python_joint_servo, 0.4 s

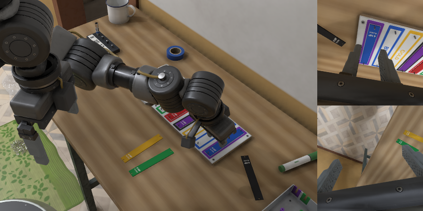R joints 138 -8 -130 103 -35 37 -158, 457 8 274, 0 0 -100, 0 100 0, 110. L joints 53 2 -22 53 5 -96 62, 732 243 60, 20 28 -94, -80 60 1, 32. Torso joints 782. Camera 734 -327 746, -18 67 -72, 97 26 0
right.servo_j([2.403, -0.138, -2.262, 1.796, -0.605, 0.644, -2.751])
right.gripper.move(0.110)
left.servo_j([0.930, 0.031, -0.392, 0.919, 0.087, -1.669, 1.076])
left.gripper.move(0.032)
torso.move(0.782)

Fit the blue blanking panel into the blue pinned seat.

right.servo_j([2.402, -0.138, -2.263, 1.794, -0.605, 0.645, -2.752])
left.servo_j([0.932, 0.032, -0.388, 0.891, 0.086, -1.637, 1.073])
